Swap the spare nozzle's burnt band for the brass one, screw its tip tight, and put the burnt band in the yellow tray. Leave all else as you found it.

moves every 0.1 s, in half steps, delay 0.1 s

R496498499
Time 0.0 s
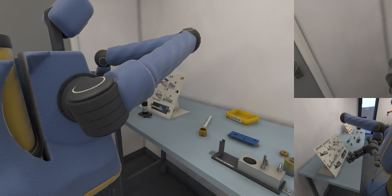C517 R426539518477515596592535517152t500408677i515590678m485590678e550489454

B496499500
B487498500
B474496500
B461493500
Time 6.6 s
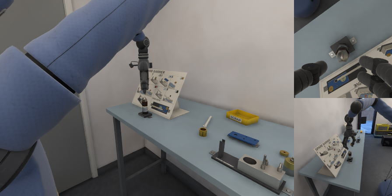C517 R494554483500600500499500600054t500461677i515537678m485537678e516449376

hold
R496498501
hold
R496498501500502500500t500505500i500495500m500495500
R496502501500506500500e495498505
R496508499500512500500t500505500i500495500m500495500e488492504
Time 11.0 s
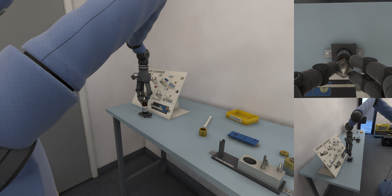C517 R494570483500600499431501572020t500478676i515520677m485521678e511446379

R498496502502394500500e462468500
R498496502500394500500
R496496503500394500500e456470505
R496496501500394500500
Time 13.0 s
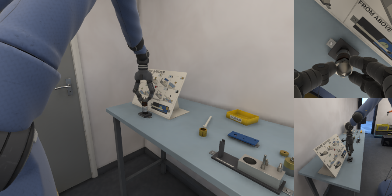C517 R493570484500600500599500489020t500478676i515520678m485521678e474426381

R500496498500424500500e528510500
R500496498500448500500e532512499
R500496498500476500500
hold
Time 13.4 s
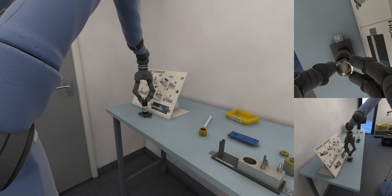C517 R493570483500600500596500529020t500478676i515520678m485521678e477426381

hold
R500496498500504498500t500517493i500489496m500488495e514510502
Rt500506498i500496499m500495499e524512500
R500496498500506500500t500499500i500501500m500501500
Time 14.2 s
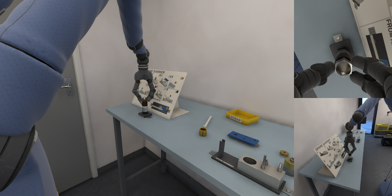C517 R493569483500600500598500521028t500474677i515524678m485525678e485429379

R496498501500552498500m500505500
R496498503500574498500i500505500
R496498503500594500500t500499500
R498500500500600500500m500501500
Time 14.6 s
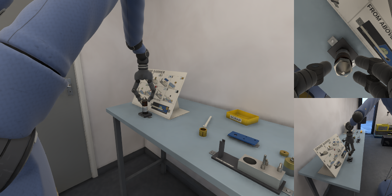C517 R493569483500600500598500479039t500468677i515530678m485529678e490431379

R498498500500602498500
R496498501500602498500
R496498501500602500500
R498498502500602500500e538536508
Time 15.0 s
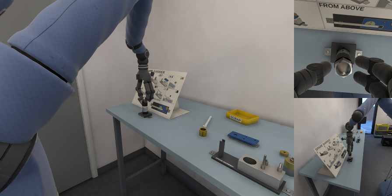C517 R493569483500600500555500417039t500469677i515530678m485530678e501438378

R498500502498604500500
R496498501498604498500
R498498498500602498500
R498498500500602498500e533536507
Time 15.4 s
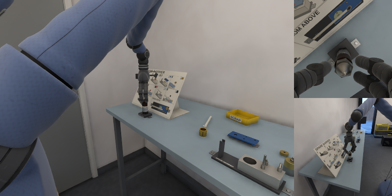C517 R493569484500600500482500402039t500469677i515530678m485530678e510445378

R498498500500604500500
R496500501498602500500e528536510
R498500498498602498500
R498498498500602498500
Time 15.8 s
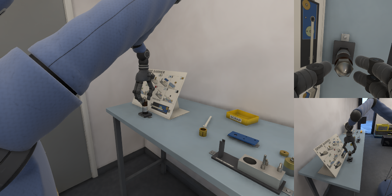C517 R494569483500600500413500450039t500469677i515530678m485530678e518454379

R496498499500604498500e525538506
R496498499500602500500
R494498501500598500500e518532509
R498498498498596500500
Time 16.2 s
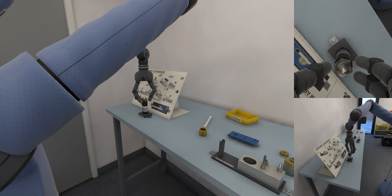C517 R494569483500600500403500523039t500469677i515530678m485530678e524461380

R496498499498598500500
R496498501500598498500e516532510
R496498501500598498500
R496498499500598498500e513528508
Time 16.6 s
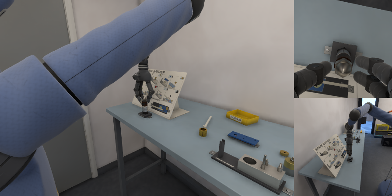C517 R494569483500600500437500577039t500469677i515530678m485530678e527466380

R496498499500596500500
R496498501500588500500e501504504
R496498501500576500500t500501500i500499500m500499500e480468499
R496496499500556498500t500505500i500495500m500495500e473458496
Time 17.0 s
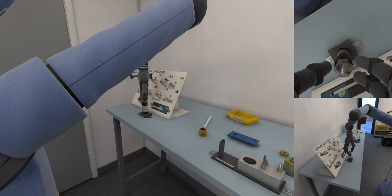C517 R494569483500600500499500600039t500469677i515530678m485530678e529470381

R496496499500534500500t500505500e483474497
R498498500500518500500t500505500i500495500m500495500
R500498500500510500500t500505500i500495500m500495500
Rt500505500i500495500m500495500
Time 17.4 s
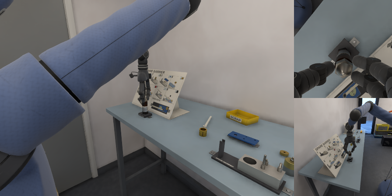C517 R493569483500600499524501597027t500475677i515525678m485524678e525464380

Rt500505500i500495500m500495500
R496498501500496500500t500500499i500499500m500499500
Rt500506497i500496498m500495498
R498498500500494500500t500512496i500492497m500491497
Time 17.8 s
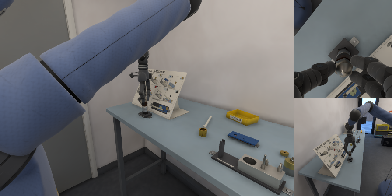C517 R493569483500600499523501597024t500476677i515522678m485523679e525464380

R498498498500488500500t500514495i500491497m500490496
R498496498500476500500t500511496i500494498m500492497
R498496500500462500500e490488500
R498496500500440500500t500511496i500494498m500491497
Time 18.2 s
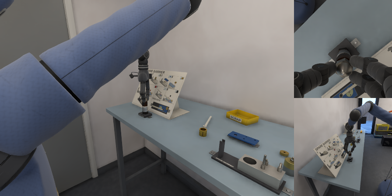C517 R494569483500600499505501600021t500478676i515521677m485522678e524462380

R498496500500416500500t500512496i500493498e482474499
R498496500500402500500t500514495i500491497m500489496
R498496500500400500500e475470498
R498496502500398500500
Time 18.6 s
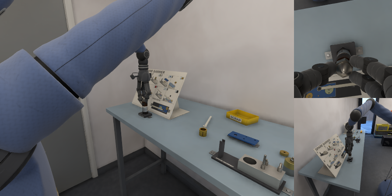C517 R494569483500600499449501586021t500478676i515520677m485522678e521457379

R498496502500400500500e471470498
R498496500500400502500
R496496501500398500500e469470499
R496496501500394500500
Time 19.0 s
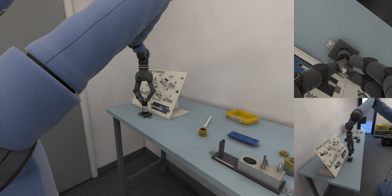C517 R494569483500600499402500519020t500478676i515520677m485522678e513449378

R496494501500394500500e464466502
R496494501500396502500
R496496501500394502500e460468502
R496494501502394500500
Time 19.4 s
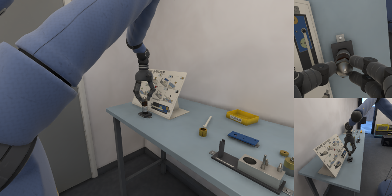C517 R494569483500600499412499452020t500478676i515520677m485522678e507443379

R496494499502392500500
R496496499500392500500e456474505
R496494499500390500500
R496494499500390500500e449474508
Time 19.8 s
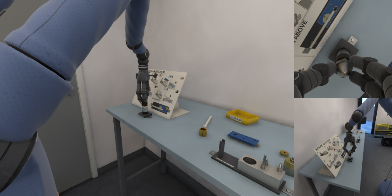C517 R494569484500600500475500403020t500478676i515520677m485522678e497436379

R498494498500390502500
R498494498500388502500
R497494496500388500500e443478511
R497494496500390500500
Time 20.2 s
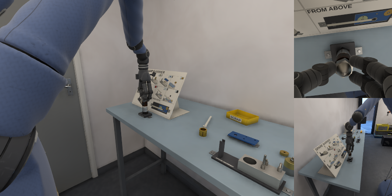C517 R493569484500600500562500422020t500478676i515520677m485522678e483428380

R497494496500394500500
R499494496500400500500
R499494496500404500500e479498507
R499494496500404500500e499504504
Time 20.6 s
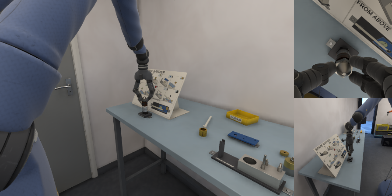C517 R493569484500600500598499478020t500478676i515520677m485522678e474426381

R502494498500408502500e510506502
R502494498500420500500e524508500
R500494498500438500500e536512498
R500494498500466500500
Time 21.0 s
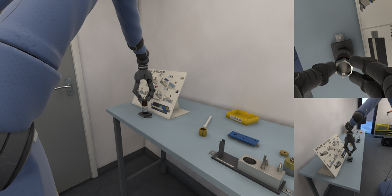C517 R493569483500600500591500541020t500478676i515520677m485522678e475426381

hold
hold
R496498499500500500500
hold
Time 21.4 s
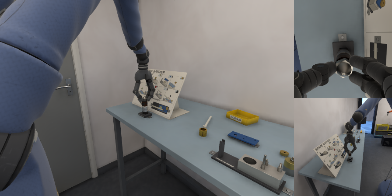C517 R493569483500600500587500549020t500478676i515520677m485522678e477426380

R498496498
hold
R498498500500500500500
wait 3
R498496498500504498500t500512496i500493498
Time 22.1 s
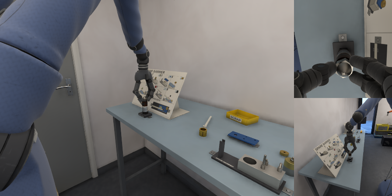C517 R493569483499600500587500550020t500478676i515520677m485522678e478426380

R500494498500506498500t500506498i500497499m500495499e516508502
R500494498500506500500t500499500i500501500m500501500e528512500
R500494498500506500500t500498500i500502500m500502500e528512500
R500496498500510500500t500497500i500503500m500503500e525514502
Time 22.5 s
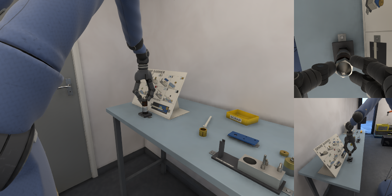C517 R493569483500600500588500547023t500477677i515521678m485523678e480427380

R498496498500516500500t500497500i500504500m500504500e525514502
R496496501500532500500t500493500i500507500m500506500
R496498501500550498500i500508500
R496500501500574498500t500496500i500505500
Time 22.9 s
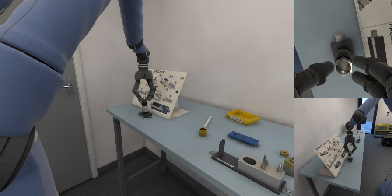C517 R493569483500600500596500530034t500471677i515527678m485528678e486429379

R496498503500594500500
R498498502500602500500
R496500501498602500500
R496498501500604498500
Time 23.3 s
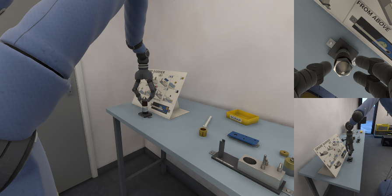C517 R493569483499600500588500453039t500469677i515530678m485530678e498436378

R496498503500604498500
R496498501500604500500
R498500500500604500500e536536509
R498498500498602498500
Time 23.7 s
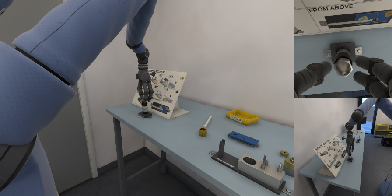C517 R494569483500600500529500404039t500469677i515530678m485530678e507443377

R496498503498602498500
R496498501500604498500
R498500498500604500500
R500498500500604500500e530536508
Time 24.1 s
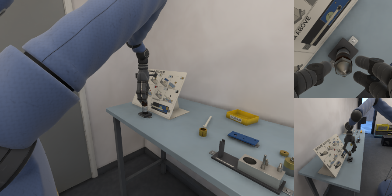C517 R493569483500600500463500407039t500469677i515530678m485530678e513448378

R498498500498604498500
R496498499498602498500
R496498499500598498500
R498500498500598498500e524534509
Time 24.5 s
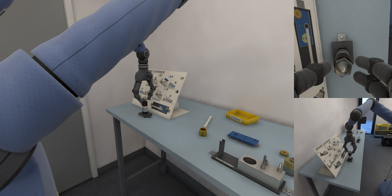C517 R494569483500600500409500459039t500469677i515530678m485530678e520456379

R496500499500598500500
R496498501500598500500e519532507
R496498501500598500500
R496498501500600498500
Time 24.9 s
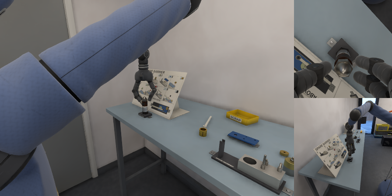C517 R494569483500600500405500531039t500469677i515530678m485530678e525462380

R498498498498598500500e514530510
R496498499498598500500
R496498499500600498500
R496500499500592498500e503510504
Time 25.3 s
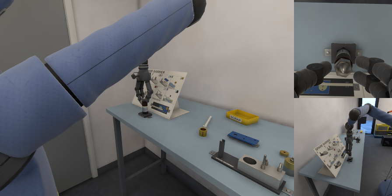C517 R494569483500600500451500587039t500469677i515530678m485530678e528468381

R496498501500576500500e481470497
R496496501500558500500t500505500i500496500m500495500e475458496
R496496499500536500500e483472497
R498498498500520500500t500505500i500496500m500495500
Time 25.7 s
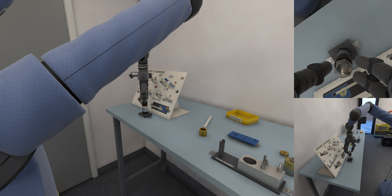C517 R493569483500600499502501600033t500472677i515528678m485527678e525463380

R500498500500510500500t500505500i500496500m500495500
Rt500505500i500496500m500495500
Rt500505500i500496500m500495500
R496498499500498500500t500501500i500496501m500500499
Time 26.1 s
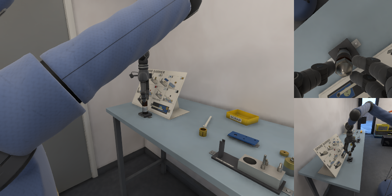C517 R494569483500600499507501600024t500476677i515524678m485523679e525463380

R496498501500496500500i500496500m500500499
R496498501500494500500t500504499i500499500m500496499
R496498501500490500500t500509497i500496498m500492498
R498498500500478500500t500513495i500494497m500490497e494492501
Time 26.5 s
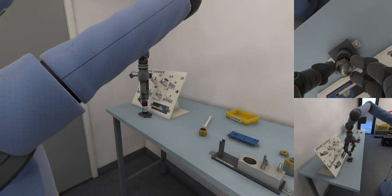C517 R493569483500600499502501600023t500477677i515522678m485523678e525463380

R498498500500462500500
R498496500502442500500
R498496500502418500500t500513495i500495498m500489497e483478497
R498496500500404500500t500515495i500493498m500488497
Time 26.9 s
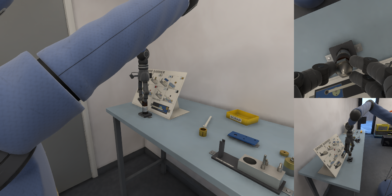C517 R494569483500600500461500592021t500478676i515520677m485522678e522459379

R496496503500400500500e472470502
R496496503500400500500t500515494m500487496
R496496501500398500500
R498496500500400500500e472470500
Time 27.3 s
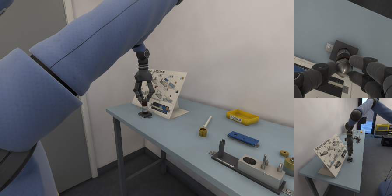C517 R494569483500600499408500540020t500478677i515520677m485522678e517452379

R496496501500398500500
R496496501500396500500e464466502
R496496501500396500500
R496496501500394500500
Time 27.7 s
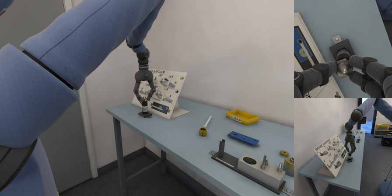C517 R494569483500600499403500475020t500478676i515520677m485522678e511446378

R496496501500394502500e460470502
R494496499500396500500
R494496499500394500500
R496496499500392500500
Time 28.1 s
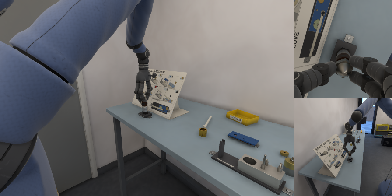C517 R494569484500600499450500414020t500478676i515519677m485522678e502439378

R496494499500390502500e452470503
R495494497500390502500
R495494497500388500500
R495494497502390500500
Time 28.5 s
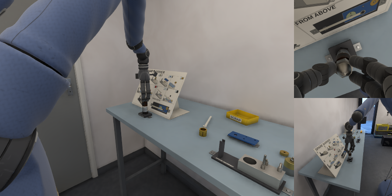C517 R493569484500600499539499408020t500478676i515519677m485522678e489431379

R497494496500390500500e447480508
R497494496500390500500
R497494496500392502500
R499494496500400502500
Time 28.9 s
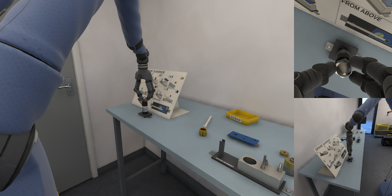C517 R493569484500600499590499456020t500478676i515519677m485522678e479427380

R499494496500404500500e475494508
R499494496500404500500e493500505
R501494496500408500500e504502501
R501494496500420500500e506504501
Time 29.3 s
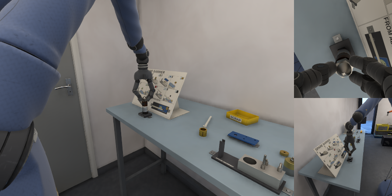C517 R493569483500600500593500536020t500478676i515519677m485522678e473425381

R499494496500436500500e507504503
R500494498500464500500
R500494498500488500500
hold
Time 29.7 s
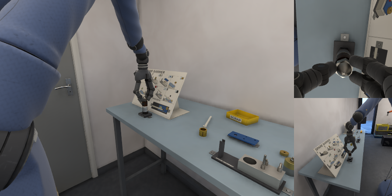C517 R493569483500600500578500562020t500478676i515520677m485522678e473425381

hold
R498498498500500500500
hold
hold
hold
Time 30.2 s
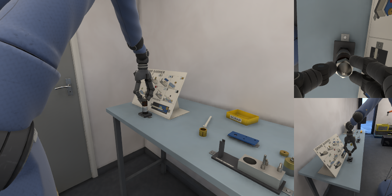C517 R493569483500600500578500563020t500478676i515520677m485522678e473425381

R498498500500500500500
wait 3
Rt500514495i500494498
R500496498500504500500t500507498i500497499m500494498
R502494498500508500500t500499500i500501500m500501500e524508498
R502494498500508500500t500498500i500502500m500502500e532512499
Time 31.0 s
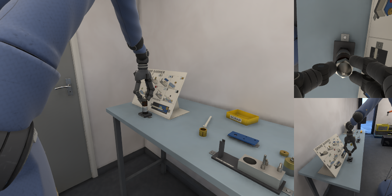C517 R493569483500600500579500562021t500478677i515520677m485523678e475425381

R500496498500506500500t500497500i500503500m500503500e528512500
R498496498500508500500t500497499i500504500m500504500e524512500
R498496498500516500500t500493499i500508500m500506500e531514501
R498498498500532500500t500494500i500509501e543520502
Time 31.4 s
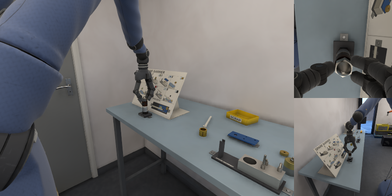C517 R493569483500600500581500558027t500474677i515523677m485525678e479426380

R496500501500550500500e561532501
R496498503500574500500i500502501e573540499
R496498503498594498500
R496498501498604498500i500499500
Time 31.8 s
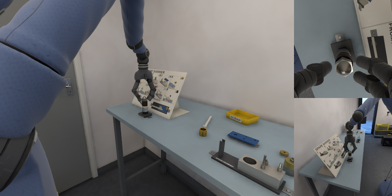C517 R493569483500600500597500524039t500469677i515531678m485530678e491431378

R494498501500606498500
R496498501500606498500
R498500500500606500500
R498500502500606500500
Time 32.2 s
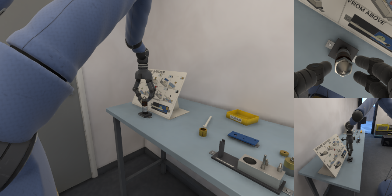C517 R493568483500600500585500448039t500469677i515530678m485530678e502438378

R498498502500606498500
R496498501498602498500e530534512
R496498501500602498500
R496498501500604498500
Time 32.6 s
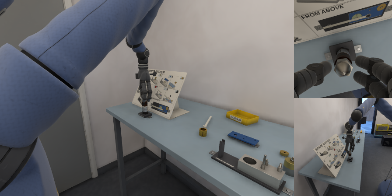C517 R493568483500600500514500401039t500469677i515530678m485530678e513448378

R498500500500604500500e530540510
R498500500500598500500e519528507
R498498500500592498500e511520508
R496496501500590498500
